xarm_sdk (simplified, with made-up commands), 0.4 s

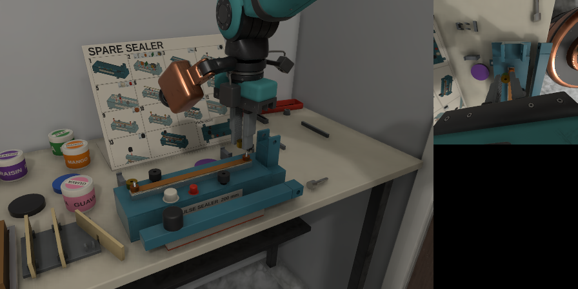R 574 113 102, 0 0 -100, -90 -44 -1, 18. Camera 33 313 379, 86 -24 -45, -27 -96 0
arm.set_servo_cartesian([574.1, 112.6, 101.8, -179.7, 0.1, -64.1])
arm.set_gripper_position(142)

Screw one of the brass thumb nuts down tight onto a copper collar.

arm.set_servo_cartesian([566.9, 109.5, 101.6, -179.7, 0.1, -16.1])
arm.set_gripper_position(0)
